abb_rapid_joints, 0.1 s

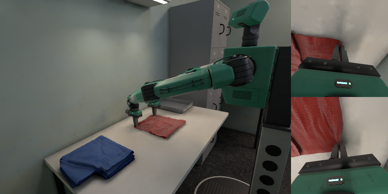R joints 74 8 -102 51 -92 70 -42, 709 -57 16, -4 1 -100, 100 -6 -4, 7. L joints 74 22 -99 56 87 -71 122, 722 194 19, -4 0 -100, 100 -6 -4, 6. Torso joints 710. Base. Camera 0 1029 572, 57 -77 -29, -81 -58 -4
T_ROB_R: MoveAbsJ [74.5,8.3,-102.1,50.8,-91.5,70.4,-42.5], vmax, fine, tool0;
T_ROB_R: g_MoveTo 6.6;
T_ROB_L: MoveAbsJ [73.8,21.9,-98.7,55.8,86.6,-70.9,122.0], vmax, fine, tool0;
T_ROB_L: g_MoveTo 6.5;
Set_torso [710.2];
Set_base [0.0,0.0,0.0];

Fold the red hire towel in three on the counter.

T_ROB_R: MoveAbsJ [75.4,9.3,-102.3,53.4,-92.1,70.5,-40.8], vmax, fine, tool0;
T_ROB_R: g_MoveTo 7.5;
T_ROB_L: MoveAbsJ [74.6,22.7,-98.7,58.0,86.1,-71.3,123.4], vmax, fine, tool0;
T_ROB_L: g_MoveTo 7.6;
Set_base [-0.1,0.0,0.0];
